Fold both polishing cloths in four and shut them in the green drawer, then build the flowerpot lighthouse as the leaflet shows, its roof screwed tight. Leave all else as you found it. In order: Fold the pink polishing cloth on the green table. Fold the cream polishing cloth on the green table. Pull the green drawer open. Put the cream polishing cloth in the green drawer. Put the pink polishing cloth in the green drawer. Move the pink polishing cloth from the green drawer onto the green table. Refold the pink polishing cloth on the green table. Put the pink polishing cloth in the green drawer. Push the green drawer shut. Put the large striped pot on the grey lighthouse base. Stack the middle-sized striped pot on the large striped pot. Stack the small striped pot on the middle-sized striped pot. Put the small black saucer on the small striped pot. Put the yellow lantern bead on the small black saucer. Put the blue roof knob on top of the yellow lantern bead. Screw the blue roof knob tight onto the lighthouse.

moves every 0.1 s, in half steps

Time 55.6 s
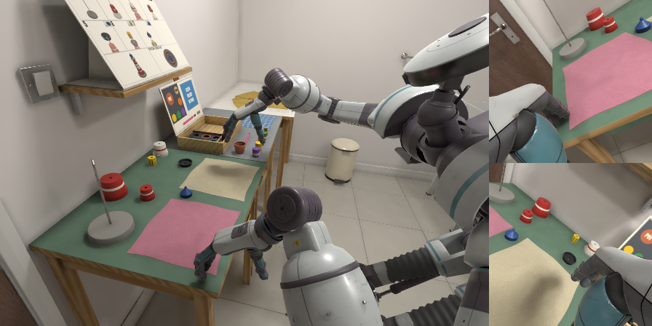C530 R506601490499600500400499510119t521486652i530630654m506630655e615591556 L499629353500600500600500491119t522514652i530370654m506370654e568635263

hold
L500488500e491486493
L500470500e476462484
L500446500e462436475
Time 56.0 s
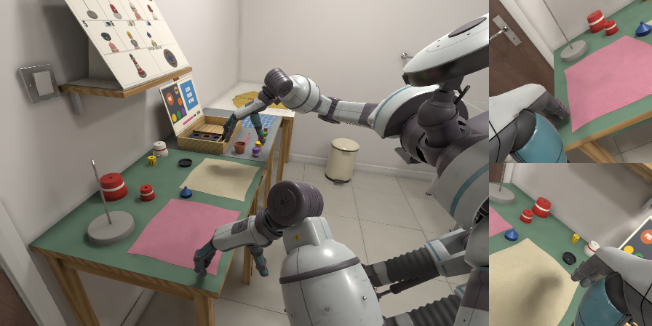C530 R506601490499600500400499510119t521486652i530630654m506630655e614591556 L499625353500600500600500491119t522514652i530370654m506370654e565632261

L500428500e451416470
L500420500e451406470
L500420500e456404472
L500432500e467412477
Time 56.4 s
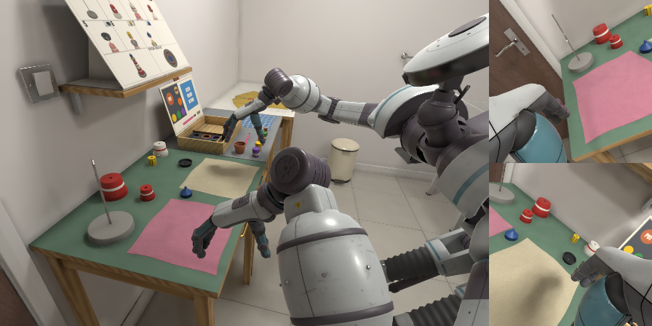C530 R506601490499600500400499510119t521486652i530630654m506630655e614591556 L499608353500600500600500491119t522514652i530370654m506370654e555612255

L500452500e479430480
L499472498e491456484
hold
hold
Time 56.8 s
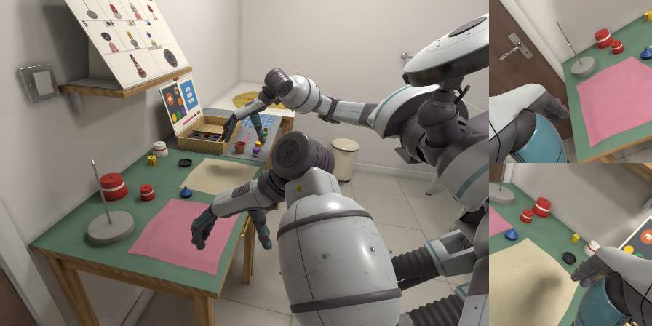C530 R506601490499600500400499510119t521486652i530630654m506630655e614591556 L499603353500600500600500491119t522514652i530370654m506370654e552602252

hold
B495500497
B483501489
B467503479
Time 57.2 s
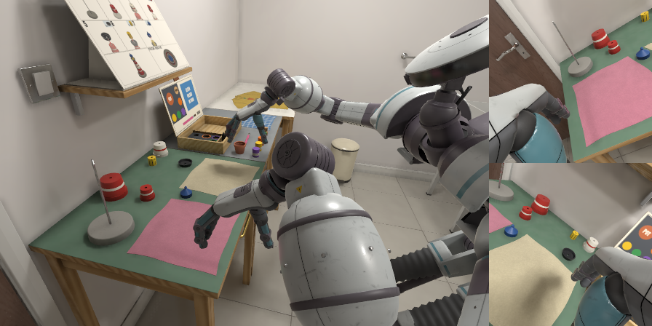C530 R511602492500600500401500512119t521486652i530630654m506630655e619591556 L502604356501600500599499489119t522514652i530370654m506370654e553602253

B454505470
B446505465
B445505465
B451505469
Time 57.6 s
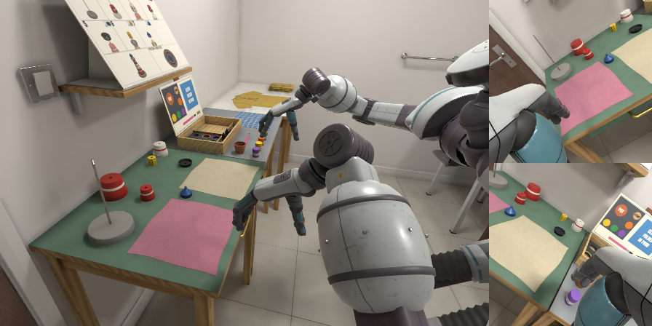C530 R547601501499600500402499522119t521486652i530630654m506630655e657591555 L523603367500600500598500479119t522514652i530370654m506370654e562602260

B463504476
B479502486
hold
hold
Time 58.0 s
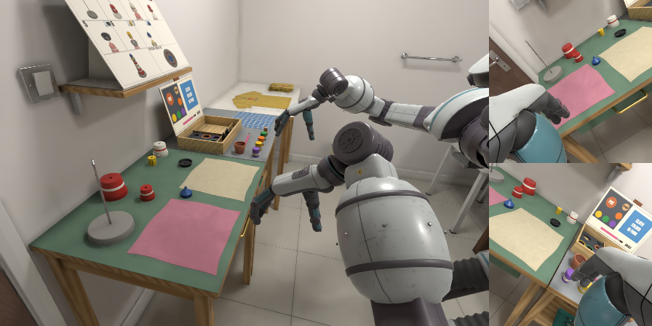C530 R559601503499600500403499525119t521486652i530630654m506630655e676591552 L531603370500600500597500476119t522514652i530370654m506370654e567602262

hold
hold
hold
hold
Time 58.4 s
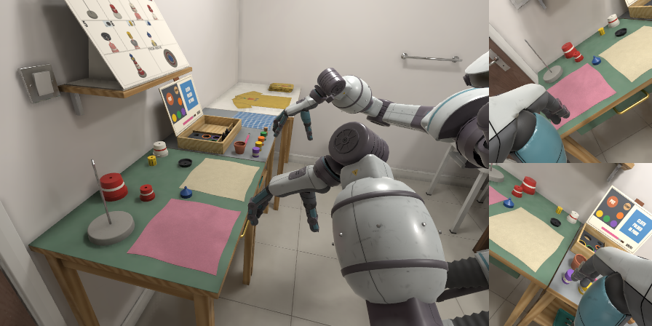C530 R558601504499600500403499525119t521486652i530630654m506630655e675591553 L530603370500600500597500476119t522514652i530370654m506370654e566602262

hold
L498502501
hold
hold
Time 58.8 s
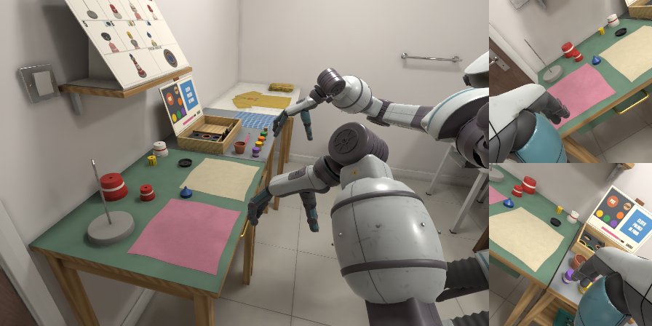C530 R558601504499600500403499525119t521486652i530630654m506630655e675591553 L530603370500600500597500476119t522514652i530370654m506370654e566602262

E507502
E527506
E551512
E565516
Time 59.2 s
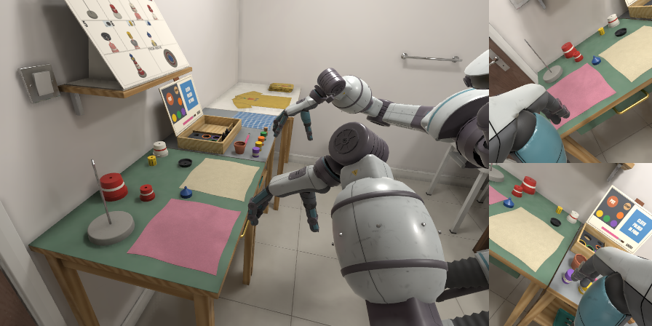C530 R558601504499600500403499525119t521486652i530630654m506630655e675591553 L530603370500600500597500476119t522514652i530370654m506370654e566602262

E558515
hold
hold
hold
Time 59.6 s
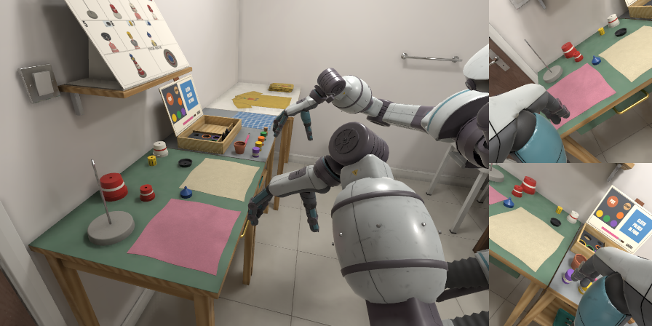C530 R558601504499600500403499525119t521486652i530630654m506630655e675591553 L530603370500600500597500476119t522514652i530370654m506370654e566602262

hold
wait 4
R497502497498500500500
R493504487492500500500
R488504478486500502500e496506499
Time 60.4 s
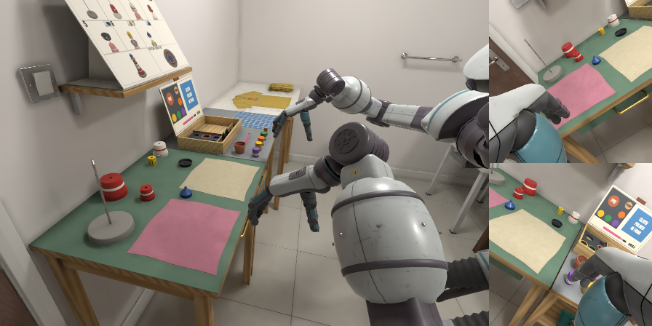C530 R557602502499600496403500525119t521486652i530630654m506630655e674592552 L530603370500600500597500476119t522514652i530370654m506370654e566602262

R482506470480502503500e494502500
R478506462474504503500e489504499
R473506451468504502500e484510496
R469504444461504502500e484512496
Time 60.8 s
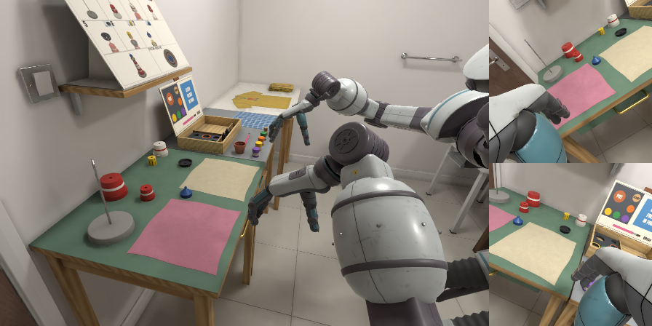C530 R552603492497597476404504527119t521486652i530630654m506630655e672593552 L530603370500600500597500476119t522514652i530370654m506370654e566602262

R465500435455504501500e480512495
R463496429448508499500e476514494
R460488424442510498500e478516493
R456482418435512496500e475518492
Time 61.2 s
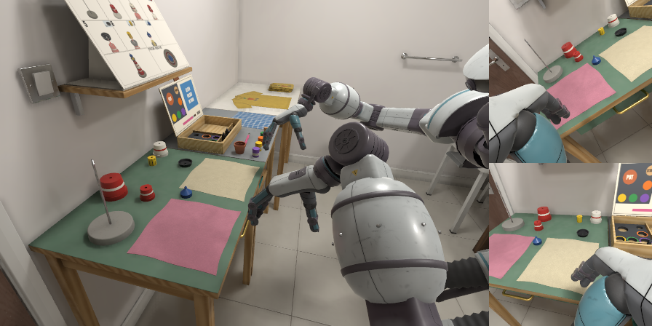C530 R543600474496580441405516528119t521486652i530630654m506630655e666596550 L530603370500600500597500476119t522514652i530370654m506370654e566602262

R453472419430514491500e471516491
R447462423424516486500e466518490
R442454426419518483500e464518489
R438446433414520479500e461522485
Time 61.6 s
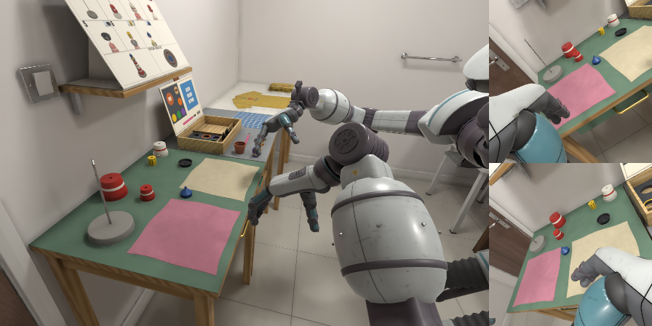C530 R532590456494537407412541522119t521486652i530630654m506630655e658600548 L530603370500600500597500476119t522514652i530370654m506370654e566602262

R434440445410522471500e459520484
R427436455407524466500e456516482
R419434467404524463500e454516481
R414434477402522457500e449514480
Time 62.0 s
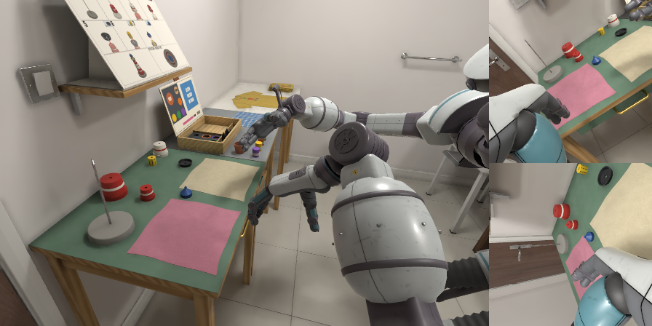C530 R515573447480473406428570495119t521486652i530630654m506630655e648604544 L530603370500600500597500476119t522514652i530370654m506370654e566602262

R409438484399520452500e445514477
R410442486398518448500e440510474
R412450485397514446500e437508471
R416456480399510443500e434504467
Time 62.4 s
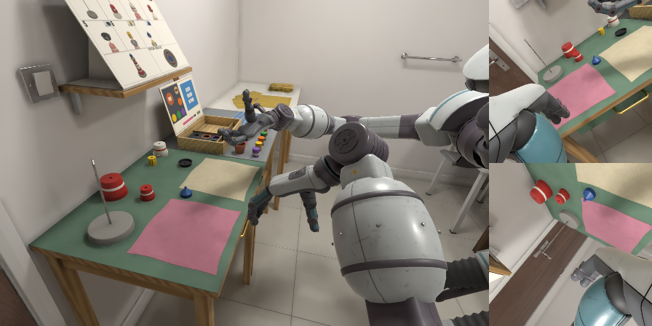C530 R495559446452429448454571446119t521486652i530630654m506630655e635606538 L530603370500600500597500476119t522514652i530370654m506370654e566602262

R424464470400504441500e429498464
R431474458402500438500
R441484445404496438500
R450496432405494436500
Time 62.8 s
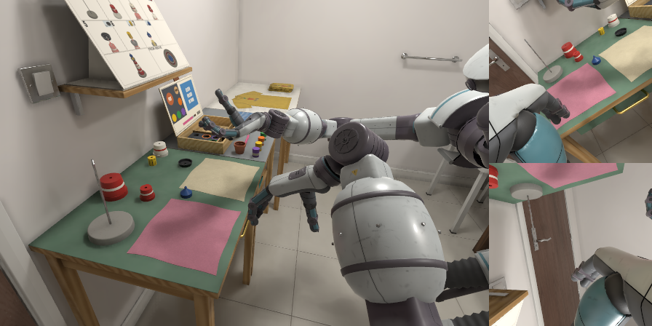C530 R479554438421439498480530407119t521486652i530630654m506630655e619606530 L530603370500600500597500476119t522514652i530370654m506370654e566602262

R455510423409492435500e427484455
R463522419413494434500e428478454
R471534419417496433500e433474455
R478544421421500432500e437470456
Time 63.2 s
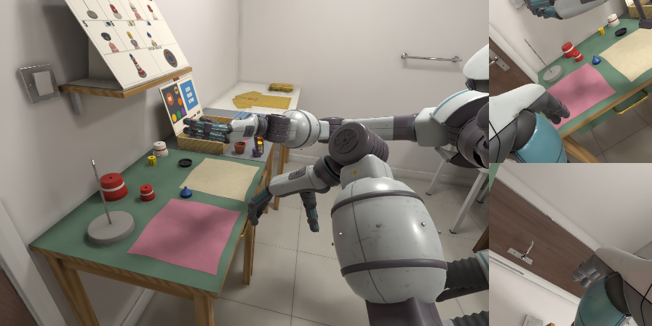C530 R470562422402490518485474405119t521486652i530630654m506630654e604603520 L530603370500600500597500476119t522514652i530370654m506370654e566602262

R482550430427506432500e442468457
R486554446433512432500e446468460
R489556464438518435500e454468464
R493554481445524440500e461466469
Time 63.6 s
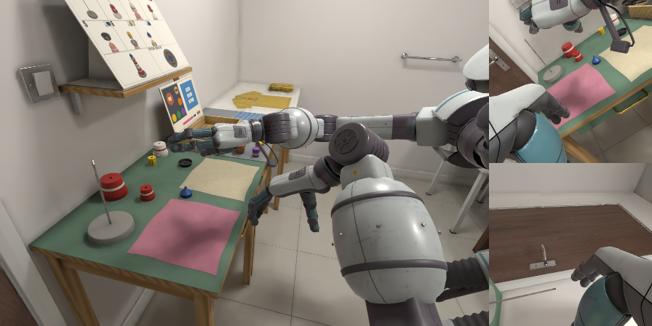C530 R468577411413546519455445429119t521486652i530630654m506630654e593597511 L530603370500600500597500476119t522514652i530370654m506370654e566602262

R497548495451528444500e466466474
R500546502456532447500e471470474
R504544507460534450500e473472476
R509538512466536455500e476472479
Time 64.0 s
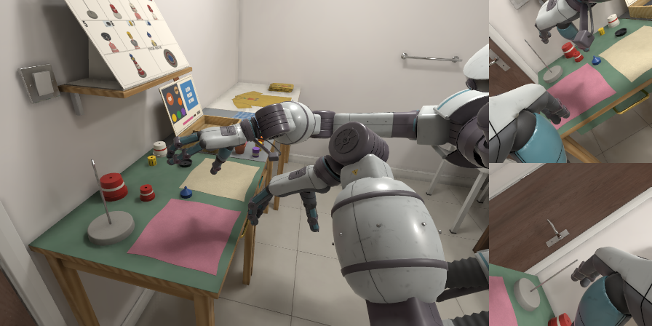C530 R469588412442580515422451462119t521486652i530630654m506630654e586591505 L530603370500600500597500476119t522514652i530370654m506370654e566602262

R512532514471536458500e479472481
R516526513474536461500e481474482
R519522512477534465500e483476484
R523520509481532468500e483478484
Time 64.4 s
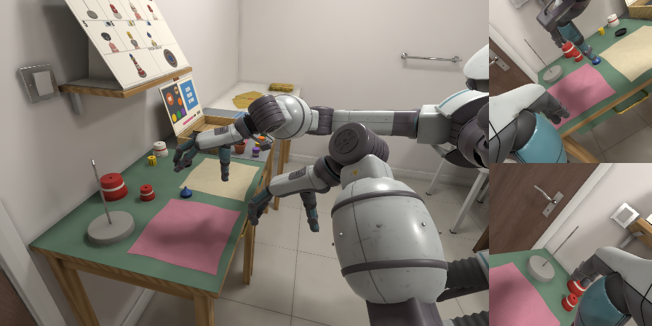C530 R474595414470595509405471492119t521486652i530630654m506630654e582586502 L530603370500600500597500476119t522514652i530370654m506370654e566602262

R522514507484530471500e483476484
R522512507487528474500e486480487
R522508507490524478500e489484488
R521506503493522481500e491486488
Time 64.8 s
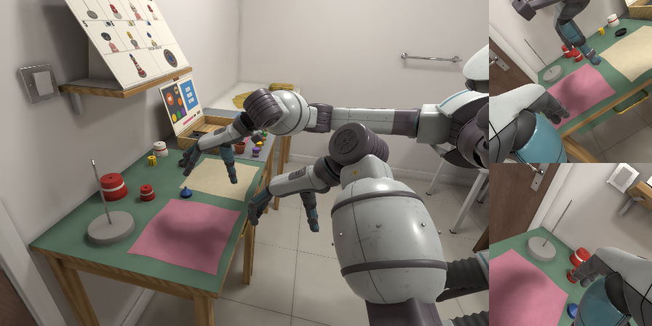C530 R480598415489599503402489514119t521486652i530630654m506630654e580582499 L530603370500600500597500476119t522514652i530370654m506370654e566603262

R517502504494518483500e491486488
R515502502497514486500e494488493
R513502503497512488500e494492493
R509502502498510492500e497494495
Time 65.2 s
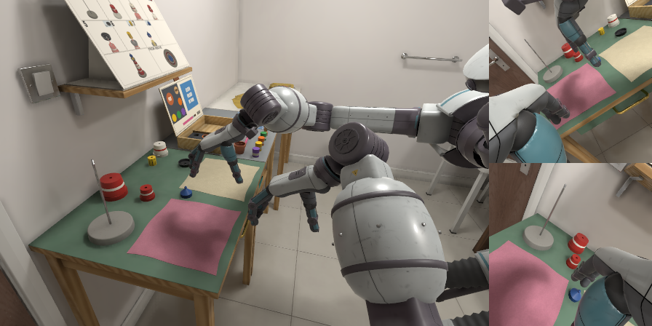C530 R484598416499600500403499524119t521486652i530630654m506630654e578580497 L530603370500600500597500476119t522514652i530370654m506370654e566602262

R504502501499506496500
hold
hold
hold
R500506500t500502501i500498501m500498500 L473506499t500498501i500502501m500502500e500478485
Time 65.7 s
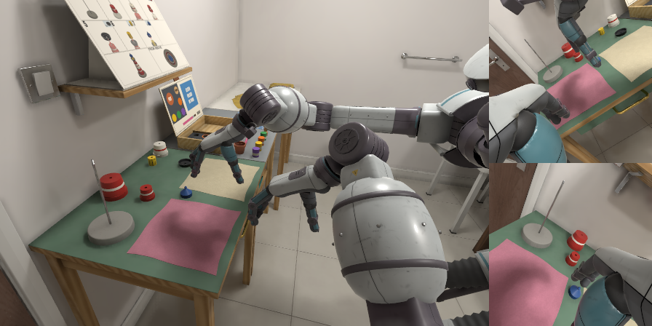C530 R484599416500600500403500526119t521486652i530630654m506630654e578579497 L530603370500600500597500476119t522514652i530370654m506370654e567602262

R500514500t500505501i500494501m500494500 L444512498t500495501i500506501m500506500e501470481
R500524500t500509501i500491501m500491500 L416518495t500491501i500509501m500509500e500486492
R500530500t500510501i500490500m500489500 L398522495t500490501i500510500m500511500e497502505
R500538500t500511500i500490500m500489500 L391526495t500489500i500510500m500511500
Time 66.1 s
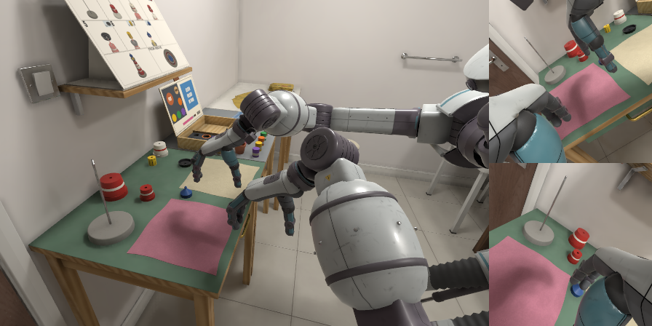C530 R484603416500600500403500526105t522495653i530620655m506622654e579582497 L514606369501600500597499476105t522505653i530380655m506379654e566599261

R498538500t500511500i500490500m500489500 L391526495500502502500t500489500i500510500m500511500
R500540500t500511500i500490500m500489500 L391526495t499489500i500510500m500511500
R500538500t500511500i500489500m500489500 L389524495t499489500i500511500m500511500
R500532502t500511500i500489500m500489500 L391524495t500489500i500511500m500511500e482518534
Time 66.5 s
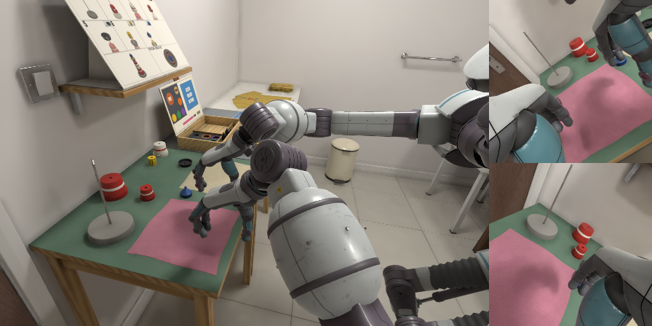C530 R484611416500600500403500526079t522508653i530607655m506608654e580586497 L490612368501600500597499475079t521492653i530393655m506392654e563601266

R500526502500500498500t500511500i500489500m500488500e503508503 L396522496t500490500i500511500m500511500
R500518500t500501500i500499500m500499500 L417518497t500492500i500505500m500505500
R500510500t500509499i500494499m500497499 L441512496t500498500i500504500m500505500
R502506500t500499500i500498500m500498500 L470506497t500498500
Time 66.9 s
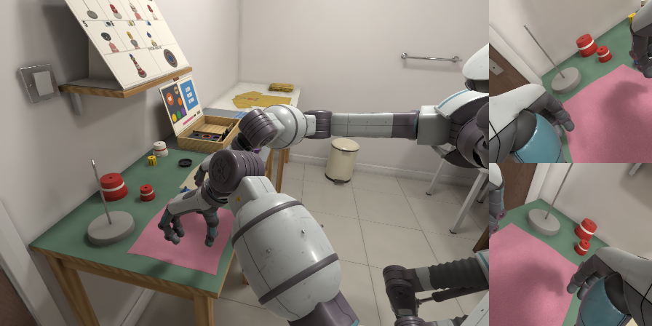C530 R484616416501600500403501526064t522516653i530600655m506601654e580588498 L473616367501600500597499475060t521482653i530402655m506401655e559603273

R502502500t500503500 L489502499500500502500t501500500i500503500m500501500
Rt500505500i500496500m500498500 Lt500494499i500506499m500503499
Rt501515498i500491499m500496499 Lt500499500i500501500m500501500
R496502499t499500500i500499500m500499500 L496502501i500499500
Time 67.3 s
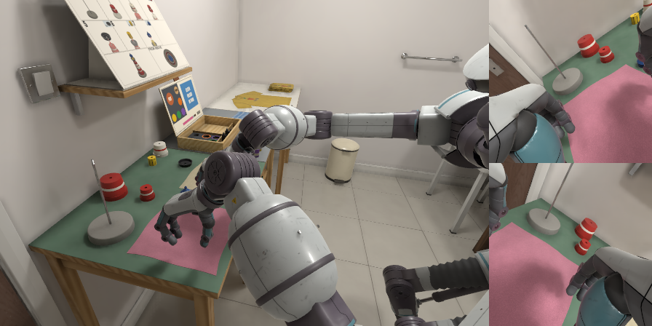C530 R484616416500600500403500526051t522524653i530593654m506596654e580588498 L471616367500600500597500475053t521479653i530407654m506405654e559603273

R474514503t499496500i500503500 L476514504500502500500m500499500
R452528504t499492501 L454528508m500499500
R442540507 L444540508i500499500
R443540504499500502500e490508478 L449544509500502502500
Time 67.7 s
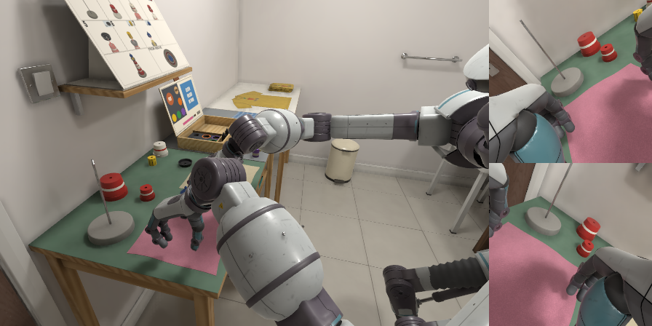C530 R476621416501600500403501526055t521520653i530596654m506596654e578590494 L463621368501600500597499474056t521481653i530404655m506404654e557605277

R464538503 L466540505
R484530502 L486532503
R496518501500500502500 L498518500
R498506500 L500506500
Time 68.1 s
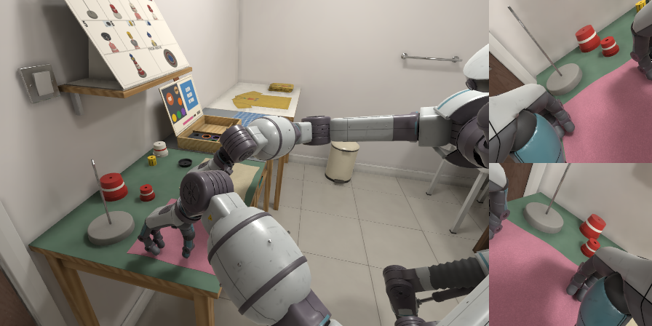C530 R471628417500600500403500526056t521520653i530596654m506596654e578592491 L459628369500600500596500473056t521481653i530404655m506404654e557607279

hold
hold
L500502500
R502504500 L500504500
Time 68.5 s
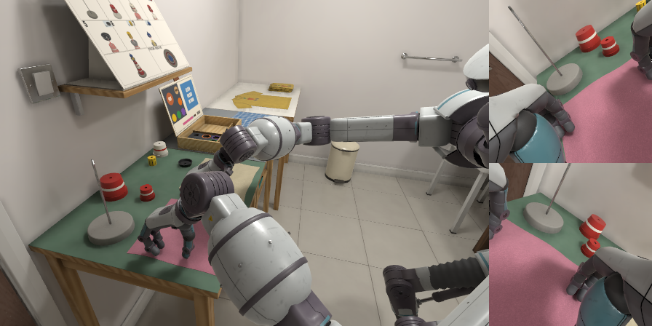C530 R471628417500600500403500526056t521520653i530596654m506596654e578592492 L459628369500600500596500473056t521481653i530404655m506404654e557607279

R500506500 L500506500
R500508500 L500506500
R500506500 L500506500
R500508500 L500506500
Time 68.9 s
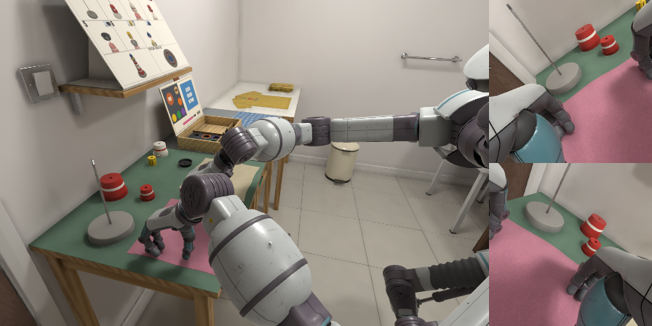C530 R471629417500600500403500526056t521520653i530596654m506596654e578593492 L459629369500600500596501473056t521481653i530404655m506404654e557608279

R500508500 L500506500
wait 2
Rt501500500
Rm500501501
Ri500501501 L498504500
L498506500
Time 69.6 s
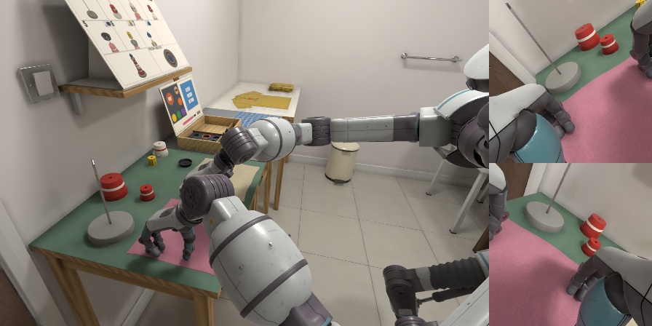C530 R471629417500600500403500526056t521520653i530596654m506596654e578593491 L459630369499600500596501473056t521481653i530404655m506404654e558608279

L498508500
Ri501501500 L500508500
Lt500499500
hold
Rm499501500 L498510499
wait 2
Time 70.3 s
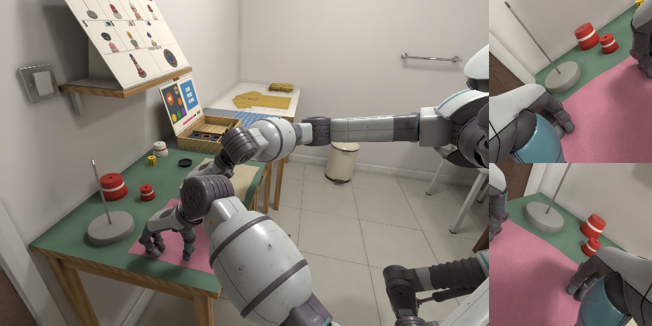C530 R471629417499600500403499526056t521520653i530596655m505596655e578593492 L459630369500600500596500473056t521480653i530404655m506404654e558608279

Rt500503500i500496500m500496500 L498508500t500496500i500504500m500503500
Rt500505500i500495500m500495500 Lt500495500i500505500m500505500
R500510500i500494500m500495500 Li500505500
Rt500504500i500494500m500495500 L498510499t500495500i500505500m500504500
Rt500504500i500494500m500495500 Li500505500m500504500
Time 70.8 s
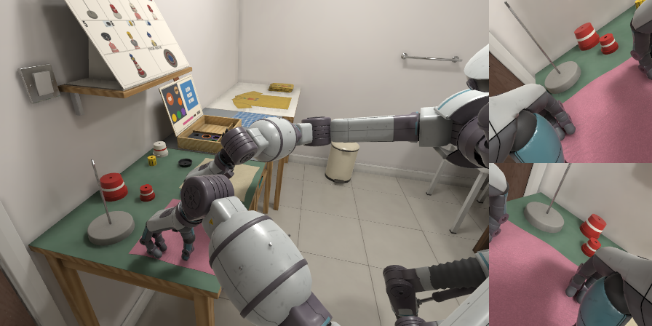C530 R471629417499600500403499526048t521523653i530592655m506591655e578593492 L459630369500600500596500473049t521478653i530409655m506408654e558608279

R498508500t500504500i500494500m500495500 Lt500495500i500505500m500504500
Rt500504500i500494500m500495500 L498510500t500495500i500505500m500504500
R498510500t500504500i500494500m500495500 Lt500495500i500505500m500504500
Rt500504500i500494500m500495500 Lt501494500i500505500m500504501
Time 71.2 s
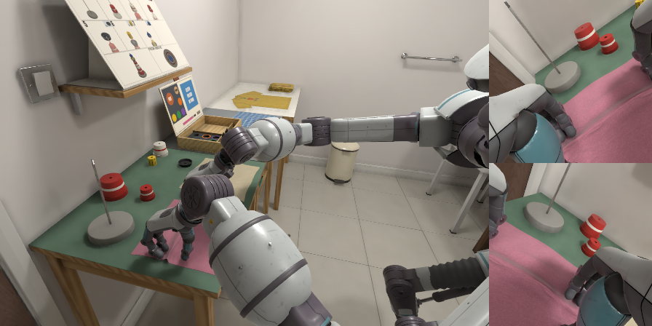C530 R471629417499600500403499526039t521526653i530586655m506585655e578593491 L459630369500600500596500473041t521476654i530415655m506413654e557608280

Rt500505500i500493500m500495500 L498508499t501494500i500505500m500504501
Rt500505500i500493500m500495500 Lt501493500i500505500m500505500
Rt500505500i500493500m500495500 L498510500t500493500i500506500m500506500
Rt500505500i500493500m500495500 Lt500493500i500506500m500506500
